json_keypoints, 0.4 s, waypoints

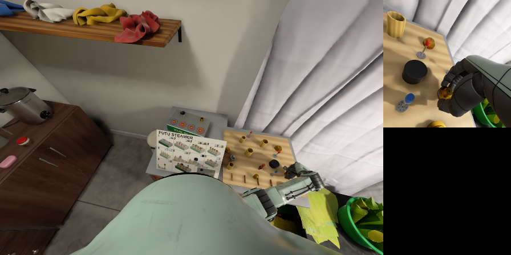R 324 -643 829, 0 0 -100, 63 -77 0, 30, tips 20 31 148, 31 79 150, 8 81 150, -13 50 69. Base. Camera 104 28 1687, 60 -6 -80, -7 -100 2
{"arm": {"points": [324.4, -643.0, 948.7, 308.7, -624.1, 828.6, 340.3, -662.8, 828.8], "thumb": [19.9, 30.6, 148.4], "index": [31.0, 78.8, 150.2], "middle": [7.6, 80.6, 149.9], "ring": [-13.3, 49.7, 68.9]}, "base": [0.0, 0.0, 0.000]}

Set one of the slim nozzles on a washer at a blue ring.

{"arm": {"points": [324.2, -642.7, 985.8, 313.4, -629.5, 865.7, 336.1, -656.8, 865.9], "thumb": [21.6, 48.5, 144.0], "index": [29.7, 69.7, 147.9], "middle": [7.4, 71.0, 146.7], "ring": [-13.3, 52.3, 67.2]}, "base": [0.0, 0.0, -0.001]}
